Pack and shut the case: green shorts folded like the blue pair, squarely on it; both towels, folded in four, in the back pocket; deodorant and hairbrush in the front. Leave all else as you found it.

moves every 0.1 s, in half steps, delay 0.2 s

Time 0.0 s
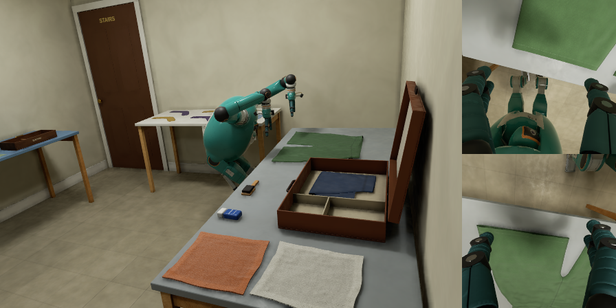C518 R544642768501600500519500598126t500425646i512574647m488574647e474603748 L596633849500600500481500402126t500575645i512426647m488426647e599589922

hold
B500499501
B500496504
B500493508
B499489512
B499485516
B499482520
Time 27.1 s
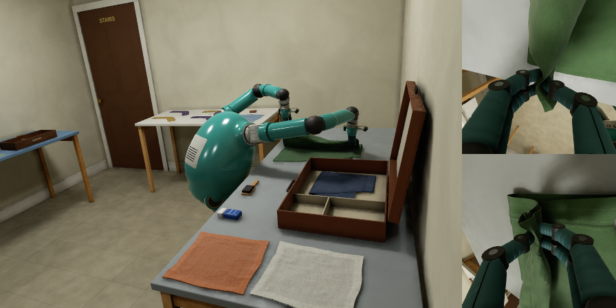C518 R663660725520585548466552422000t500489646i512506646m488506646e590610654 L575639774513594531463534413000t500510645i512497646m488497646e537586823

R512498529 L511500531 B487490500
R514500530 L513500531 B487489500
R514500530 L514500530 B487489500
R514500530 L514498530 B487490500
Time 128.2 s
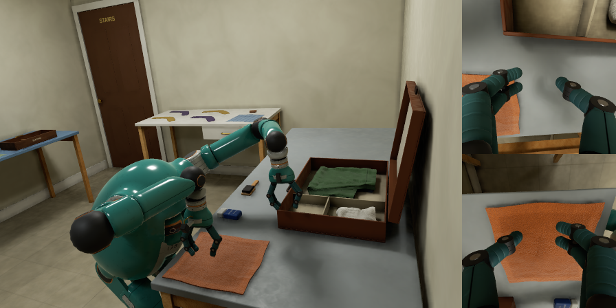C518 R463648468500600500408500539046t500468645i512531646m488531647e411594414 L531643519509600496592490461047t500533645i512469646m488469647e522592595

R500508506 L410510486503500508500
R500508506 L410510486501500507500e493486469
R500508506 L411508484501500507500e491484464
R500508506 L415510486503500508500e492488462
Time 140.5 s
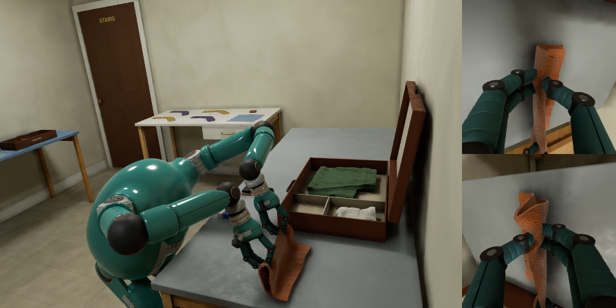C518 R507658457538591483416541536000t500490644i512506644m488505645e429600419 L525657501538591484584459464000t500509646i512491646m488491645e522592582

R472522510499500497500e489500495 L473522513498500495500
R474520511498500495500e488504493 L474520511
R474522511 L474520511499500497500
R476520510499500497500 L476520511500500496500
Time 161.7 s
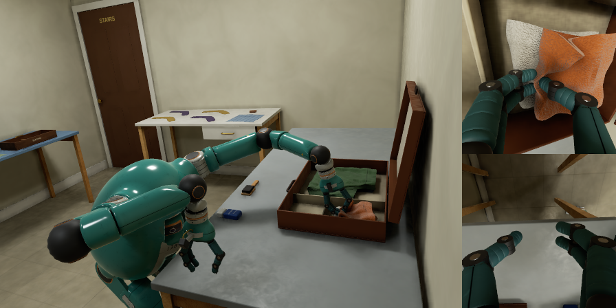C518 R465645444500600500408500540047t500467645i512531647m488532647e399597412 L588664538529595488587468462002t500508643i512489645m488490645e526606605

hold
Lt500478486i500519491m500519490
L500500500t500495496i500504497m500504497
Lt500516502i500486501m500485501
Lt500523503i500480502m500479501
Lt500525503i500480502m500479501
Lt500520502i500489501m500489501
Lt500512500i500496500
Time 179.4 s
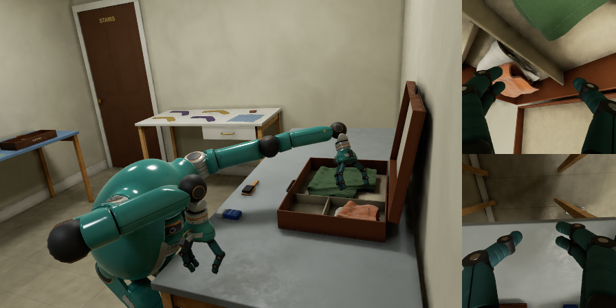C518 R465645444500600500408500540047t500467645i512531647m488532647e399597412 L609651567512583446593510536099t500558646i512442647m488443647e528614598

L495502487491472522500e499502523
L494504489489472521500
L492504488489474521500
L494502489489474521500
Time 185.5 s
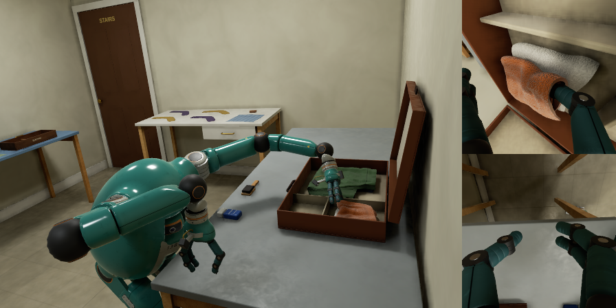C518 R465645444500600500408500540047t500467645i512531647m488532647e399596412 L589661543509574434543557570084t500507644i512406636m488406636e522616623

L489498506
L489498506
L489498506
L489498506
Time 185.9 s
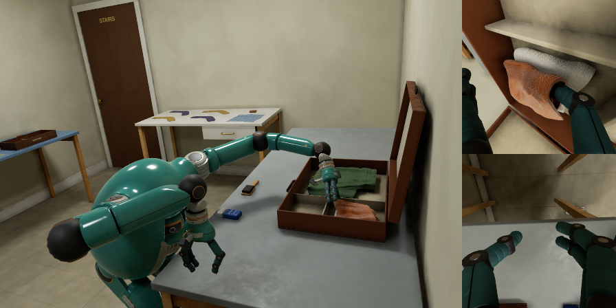C518 R465645444500600500408500540047t500467645i512531647m488532647e399596412 L586661544509574434543557570084t500507644i512406636m488406636e521615626

L489498506
L490498504
L492498503
L497500501
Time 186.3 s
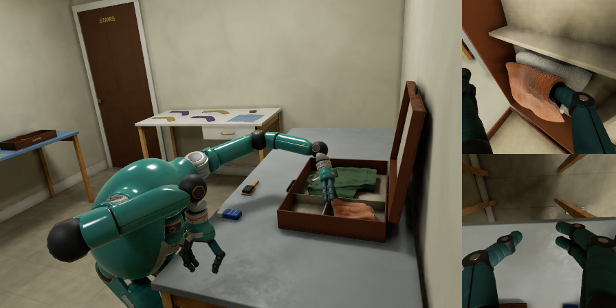C518 R465645444500600500408500540047t500467645i512531647m488532647e399596412 L584660545509574434543557570084t500507644i512406636m488406636e519614629

hold
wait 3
Li500501501
Li500513508m500512507
Li500516509m500514508
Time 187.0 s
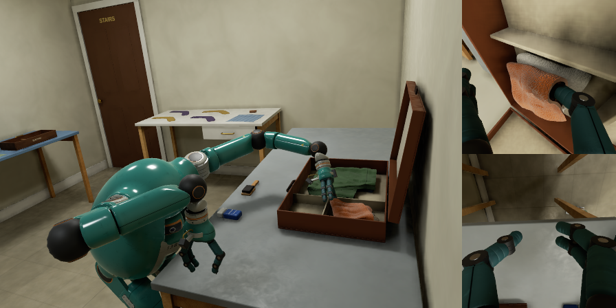C518 R465645444500600500408500540047t500467645i512531647m488532647e399596412 L583660546509574434543557570084t500507644i512406636m488406636e519614630

Li500520510m500518509
Li500525509m500525510
Li500525507m500525508
Lt500501500i500526505m500526506
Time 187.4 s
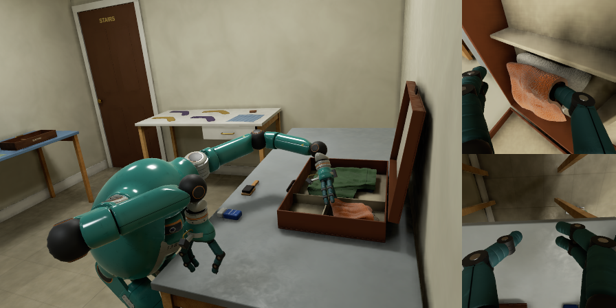C518 R465645444500600500408500540047t500467645i512531647m488532647e399596412 L583660546509574434543557570067t500507644i512424646m488422645e519614630

Lt500502502i500526503m500526504
Lt500502502i500526501m500526502
Li500526498m500526499
Li500525496m500526497
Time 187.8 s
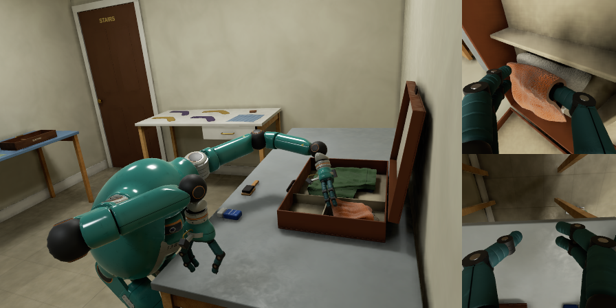C518 R465645444500600500408500540047t500467645i512531647m488532647e399596412 L583660546509574434543557570036t500508645i512457653m488455653e519614630

Li500523495m500523496
Li500515496m500517495
hold
hold
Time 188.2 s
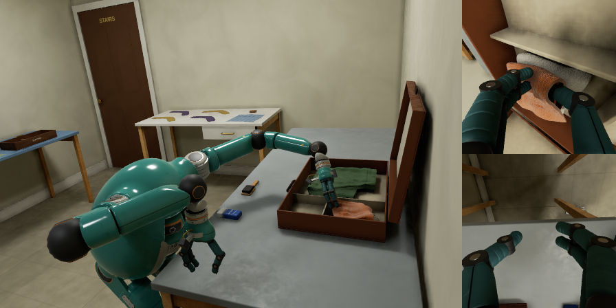C518 R465645444500600500408500540047t500467645i512531647m488532647e399596412 L583660545509574434543557570006t500509646i512487648m488485650e519614630

L495496502
L492492503
L490490504
L488492503
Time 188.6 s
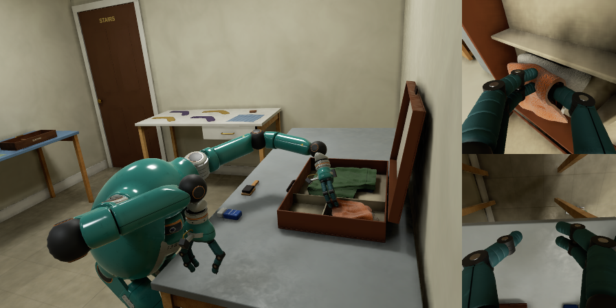C518 R465645444500600500408500540047t500467645i512531647m488532647e399596412 L582660546509574434543557570003t500510646i512490647m488490648e519614630

L490492504
L490490504
L490490502
L490492502
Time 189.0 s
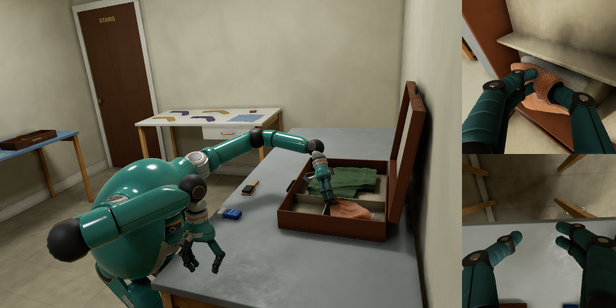C518 R465645444500600500408500540047t500467645i512531647m488532647e399596412 L580658547509574434543557570003t500510646i512490647m488490648e517612632

L490492504
L490490504
L490490504
L488492502
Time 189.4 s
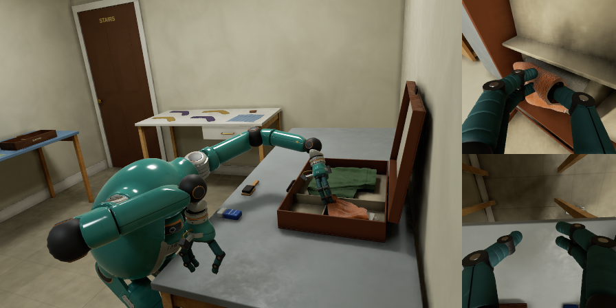C518 R465645444500600500408500540047t500467645i512531647m488532647e399596412 L578656548509574434543557570003t500510646i512490647m488490648e516611634

L490492502
L490492504
L490492504
L490492502
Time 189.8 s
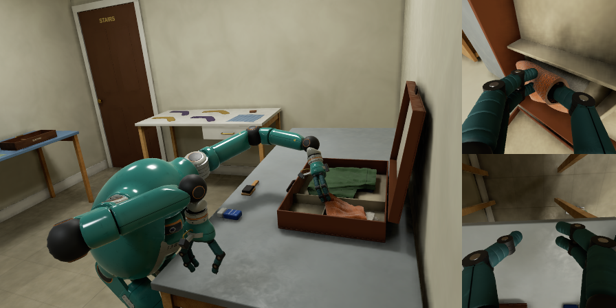C518 R465645444500600500408500540047t500467645i512531647m488532647e399596412 L576654548509574434543557570003t500510646i512490647m488490648e514610636

L495494502
hold
hold
hold
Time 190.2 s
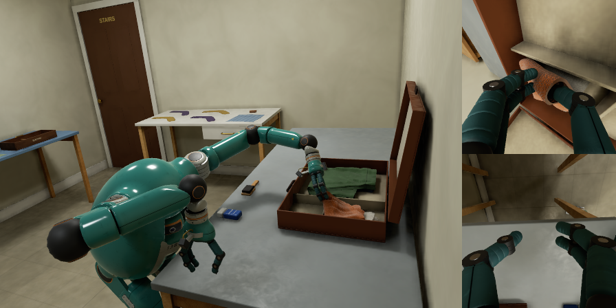C518 R465645444500600500408500540047t500467645i512531647m488532647e399596412 L574653549509574434543557570003t500510646i512490647m488490648e513609637

hold
L505506498
L508512497
L510514496
L513512495
L511512494
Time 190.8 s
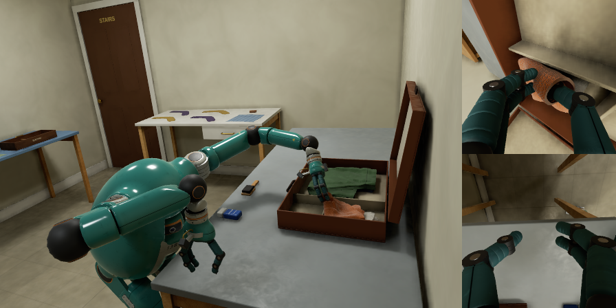C518 R465645444500600500408500540047t500467645i512531647m488532647e399596412 L575654548509574434543557570003t500510646i512490647m488490648e514610636

L511512494
L513512495
L511512494
L510510496
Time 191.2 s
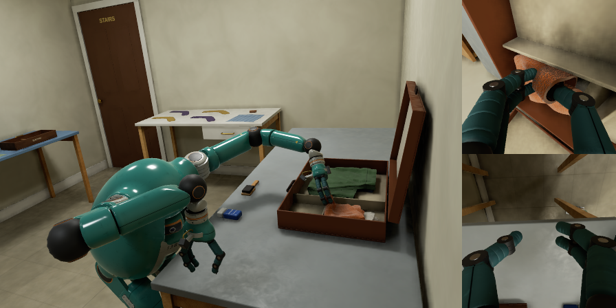C518 R465645444500600500408500540047t500467645i512531647m488532647e399596412 L578657547509574434543557570003t500510646i512490647m488490648e516611634

L510508498
L510506496
L512506497
L510508496
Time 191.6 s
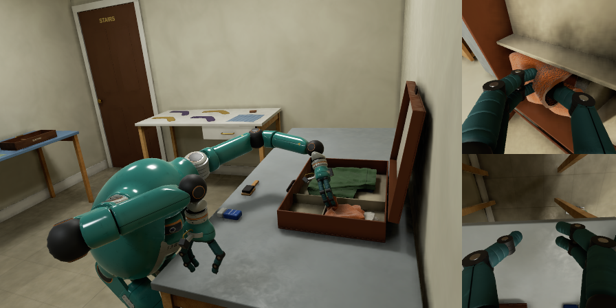C518 R465645444500600500408500540047t500467645i512531647m488532647e399596412 L580659546509574434543557570003t500510646i512490647m488490648e517613632

L510508496
L510506496
L510506496
hold
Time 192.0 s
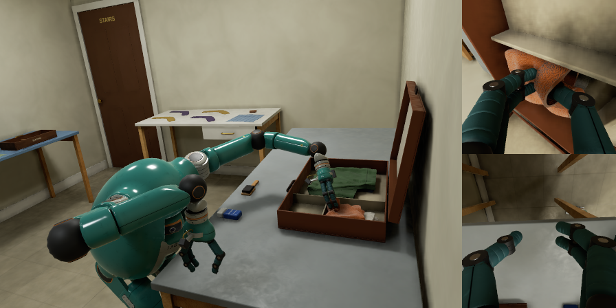C518 R465645444500600500408500540047t500467645i512531647m488532647e399596412 L582661545509574434543557570003t500510646i512490647m488490648e519614630

hold
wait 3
Li500488499m500488499
Li500487500m500487500
Li500475505m500475505
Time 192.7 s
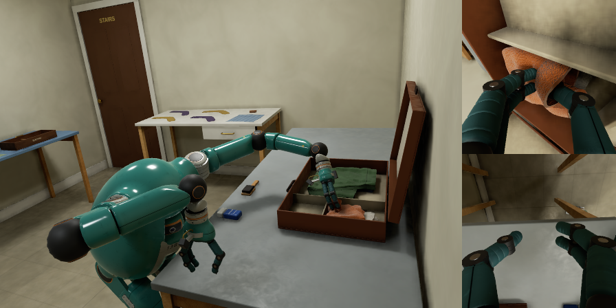C518 R465645444500600500408500540047t500467645i512531647m488532647e399596412 L584661545509574434543557570003t500510646i512490647m488490648e519615629

Li500475503m500475503
Li500475501m500475501
Li500474499m500474499
Li500475497m500475497
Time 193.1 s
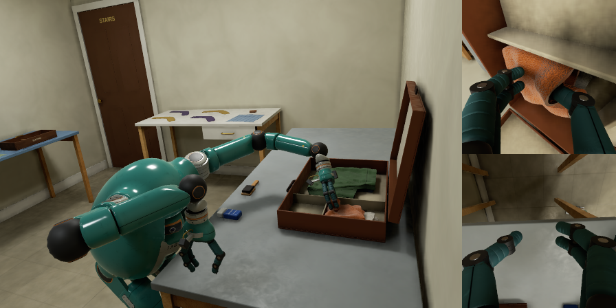C518 R465645444500600500408500540047t500467645i512531647m488532647e399596412 L584661545509574434543557570025t500509646i512467651m488467651e519615629

Li500479497m500478496
Li500484497m500483496
Li500488497m500487497
Li500489497m500490497
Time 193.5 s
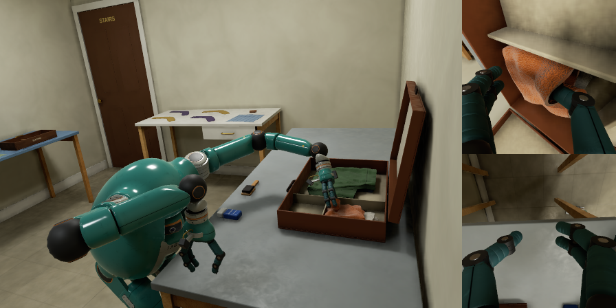C518 R465645444500600500408500540047t500467645i512531647m488532647e399596412 L584661545509574434543557570055t500509646i512437648m488437649e519615629

Lm500493498
L502500501
L506500500i500498499
L512498498
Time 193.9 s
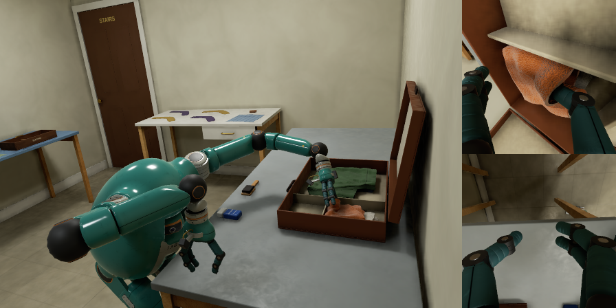C518 R465645444500600500408500540047t500467645i512531647m488532647e399596412 L584661545509574434543557570069t500509646i512423645m488423645e519615629

L512496497
L512494497
L513496499
L513496499
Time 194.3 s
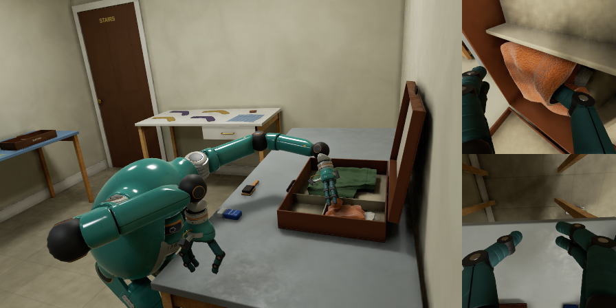C518 R465645444500600500408500540047t500467645i512531647m488532647e399596412 L585661545509574434543557570071t500509646i512421644m488421644e520615627

L513496499
L515496500
L516498503
L517498505
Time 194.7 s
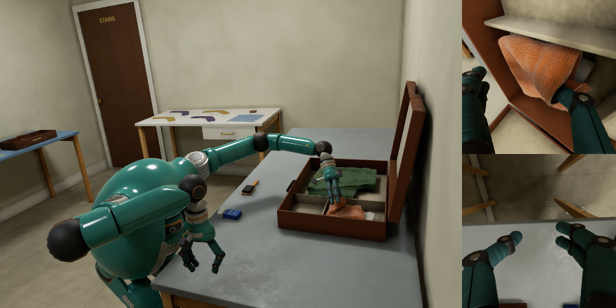C518 R465645444500600500408500540047t500467645i512531647m488532647e399596412 L588660544509574434543557570071t500509646i512421644m488421644e521616625

L517498507
L517498507
L519500506
L519498506
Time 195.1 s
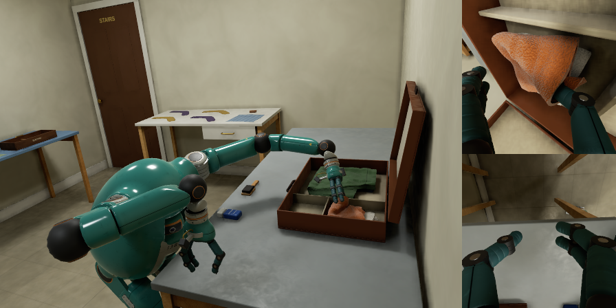C518 R465645444500600500408500540047t500467645i512531647m488532647e399596412 L592659545509574434543557570071t500509646i512421644m488421644e523616622

L515496511
L513494514
L512492518
L510492517
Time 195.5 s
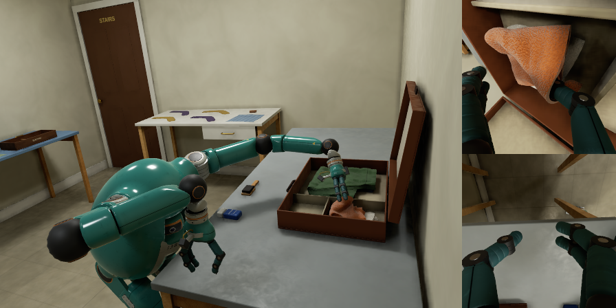C518 R465645444500600500408500540047t500467645i512531647m488532647e399596412 L596659547509574434543557570071t500509646i512421644m488421644e524617619

L513494516
L513494516
L513492516
L510492517
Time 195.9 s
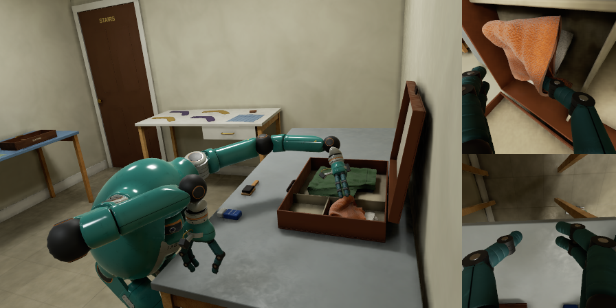C518 R465645444500600500408500540047t500467645i512531647m488532647e399596412 L598657551509574434543557570071t500509646i512421644m488421644e524617618

L512488518
L511484520
L509482521
L509482521
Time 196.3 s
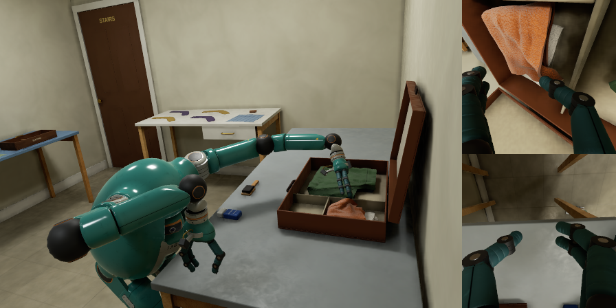C518 R465645444500600500408500540047t500467645i512531647m488532647e399596412 L601655555509574434543557570071t500509646i512421644m488421644e525617617

L509480521
L509482519
L505490513
hold
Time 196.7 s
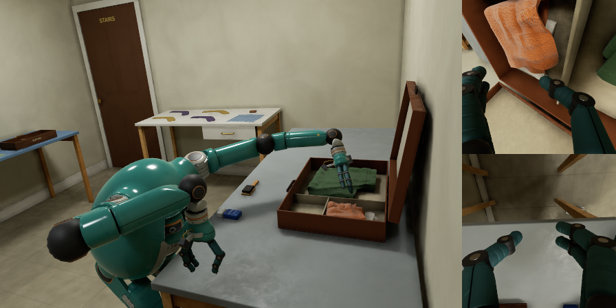C518 R465645444500600500408500540047t500467645i512531647m488532647e399596412 L602651559509574433543557570071t500509646i512421644m488421644e525616615

hold
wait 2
L501498498501502498500t500503500i500504501m500504501
L497496492508512492500t500536500i500527503m500527503
L493494486514524487500t500547500i500518502m500518502
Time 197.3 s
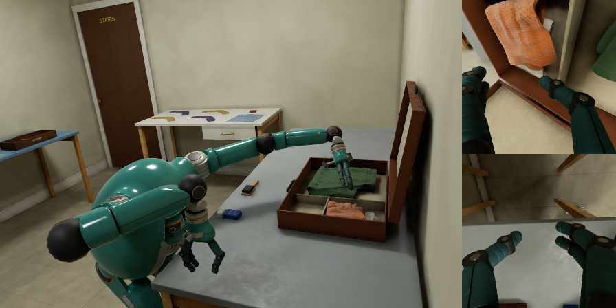C518 R465645444500600500408500540047t500467645i512531647m488532647e399596412 L603650561509574434543557570071t500509646i512421644m488421644e525615614

L491492485516530483500t500540499i500513500m500513500
L491492485516530483500
L491492485518530484500
L492490484518530484500
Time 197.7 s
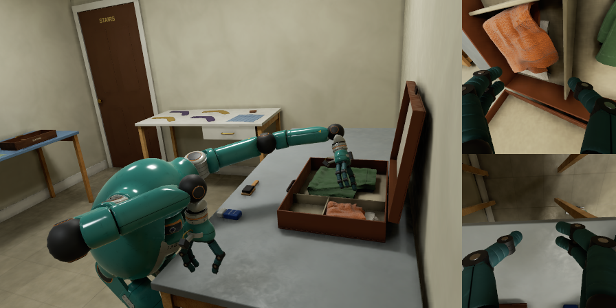C518 R465645444500600500408500540047t500467645i512531647m488532647e399596412 L602648558506580440560545566095t500554646i512442647m488442647e526613610

L490492483518530484500
L489492485516530483500
L489492485516530483500
L490492483518530484500
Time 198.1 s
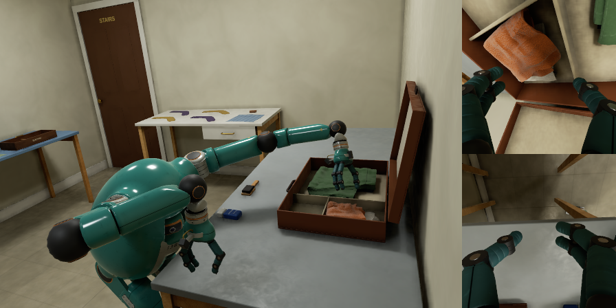C518 R465645444500600500408500540047t500467645i512531647m488532647e399596412 L599647555504586450579528555098t500558646i512443646m488443647e527610605

L490492483518530484500
L489492485516530483500
L489492485516530483500
L491492485516530483500e496482494
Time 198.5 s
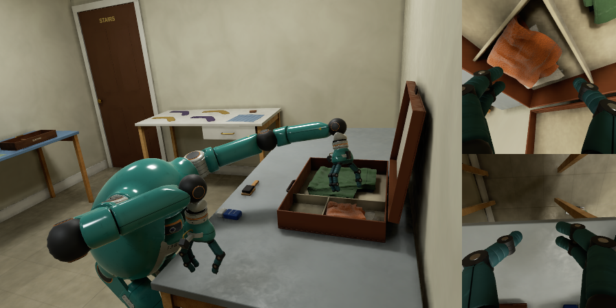C518 R465645444500600500408500540047t500467645i512531647m488532647e399596412 L597645552505592460592511538098t500558646i512443646m488443647e527608603

L490494483518530484500e494482493
L490492483518530484500
L490490483516530483500
L489494485516530483500
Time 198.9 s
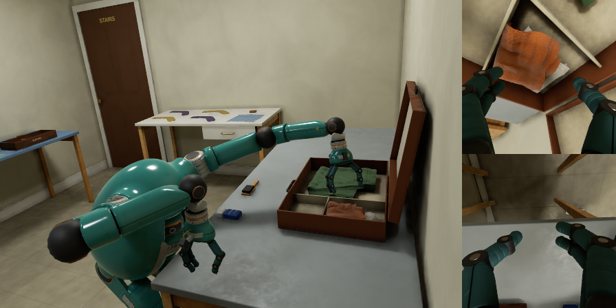C518 R465645444500600500408500540047t500467645i512531647m488532647e399597412 L595644548509595470599495516098t500558646i512443646m488443647e526604602

L488494486516530483500
L489494485516530483500
L489492485516530483500
L487492484518532484500
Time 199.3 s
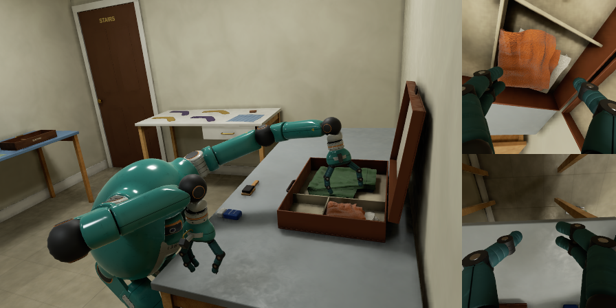C518 R465645444500600500408500540047t500467645i512531647m488532647e399597412 L593642545516596479598482492098t500558646i512443646m488443647e525602601

L489492485518530484500
L489494485515528485500
L493496491509518489500
hold
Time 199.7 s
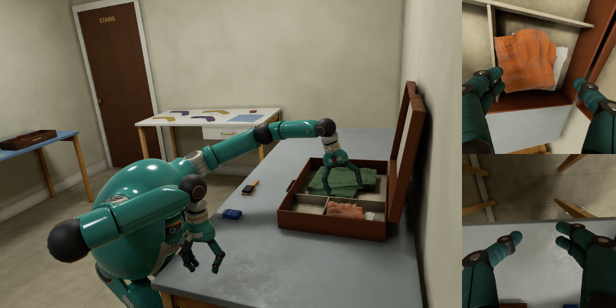C518 R465645444500600500408500540047t500467645i512531647m488532647e399597412 L591641542525596487590472468098t500558646i512443646m488443647e525600601

hold
hold
hold
B499502500
B498507501
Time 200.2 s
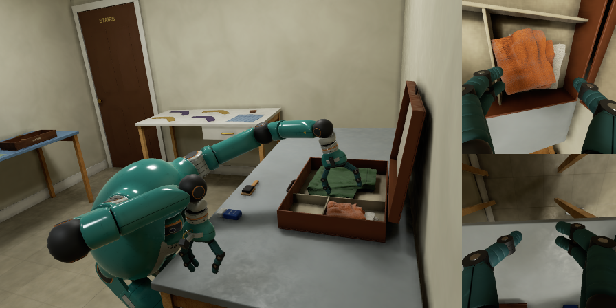C518 R465645444500600500408500540047t500467645i512531647m488532647e399597412 L590640541528595488587470462098t500558646i512443646m488443647e525599602

B497512502
B495517503
B493521504
B492524505
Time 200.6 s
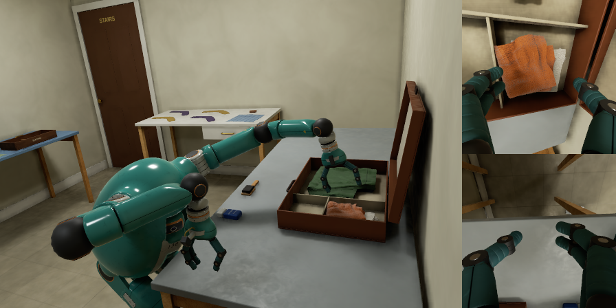C518 R467645448500600500408500539047t500467645i512531647m488532647e400597414 L591640546528595488588470462098t500558646i512443646m488443647e525599605

B492528505
B491531506
B490533506
B489535507
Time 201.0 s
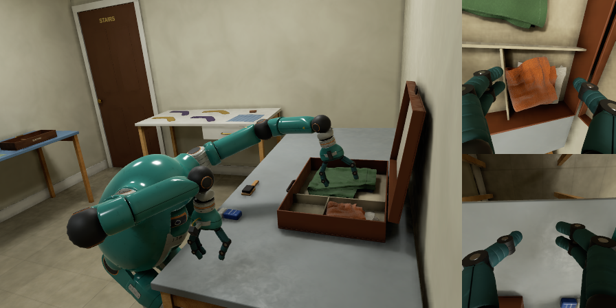C518 R470645460500600500408500538047t500467645i512531647m488532647e404597425 L593640560528595489588470464098t500558646i512443646m488443647e526599617

B489537507
B489537507
B489537507
B488537507
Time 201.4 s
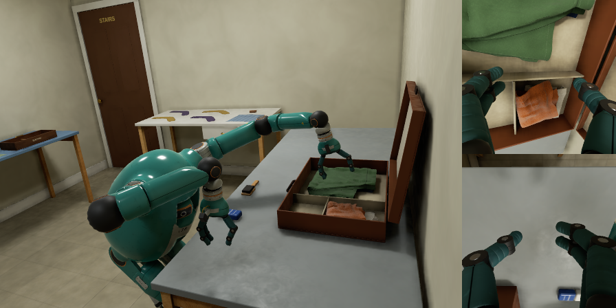C518 R475645478500600500407500536047t500467645i512531647m488532647e409597441 L596640580528595489589470466098t500558646i512443646m488443647e528599636

B489535506
B490533506
B491530506
B492528505
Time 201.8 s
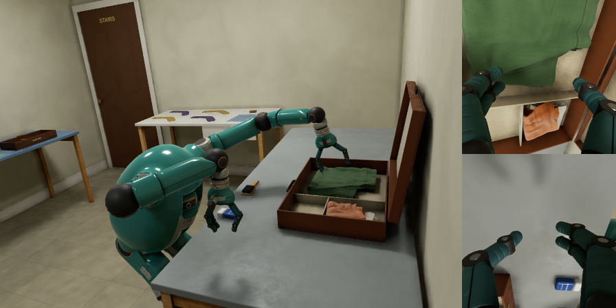C518 R479645496500600500406500534047t500467645i512531647m488532647e414597457 L598640600528595490590470467098t500558646i512443646m488443647e529599655

B493524504
B494520503
B495516503
B496511502
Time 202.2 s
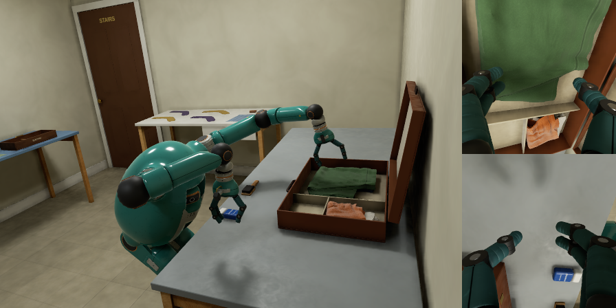C518 R483645509500600500406500533047t500467645i512531647m488532647e418597470 L600640615528595490590470469098t500558646i512443646m488443647e530599669

B498506501
hold
hold
hold
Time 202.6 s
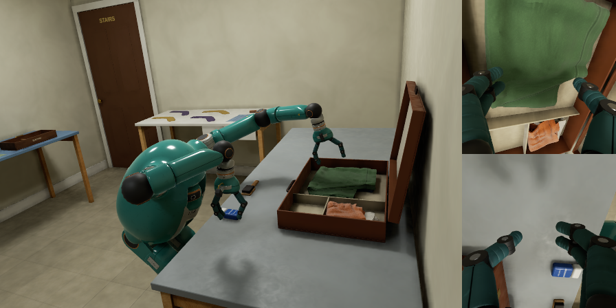C518 R483645513500600500405500532047t500467645i512531647m488532647e420597476 L600640621529595490590470469098t500558646i512443646m488443647e530599675

hold
hold
R498500514t500493500i500507500m500507500 L472500504501502503500t500492500i500507500m500506500
R497502527500502500500t500485500i500515500m500515500 L443502506502502505500t500487500i500513500m500511500
R497502533500504500500t500478500i500523500m500522500 L432500508503502508500i500513500m500511500
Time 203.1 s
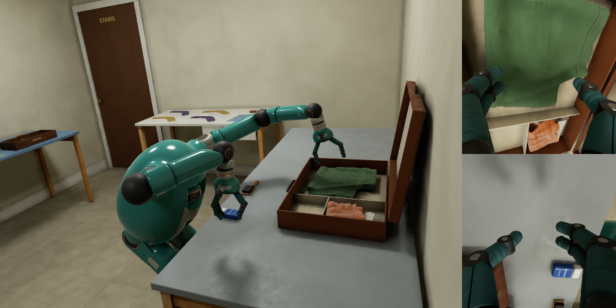C518 R483645513500600500405500532047t500467645i512531647m488532647e420597476 L600640620528595490590470469098t500558646i512443646m488443647e530599675

R495502533t500476500i500526500m500526500 L432502508502502510500i500512500m500511500
R496502531500502500500t500473500i500522500m500527500 L432502506502504510500t500497500i500512500m500512500
R497502533500504500500t500480500i500517500m500520499 L432500506503504508500t500496500i500505500m500511500
R497500533i500513499m500511499 L434500507503502508500t500494500i500505500m500505500
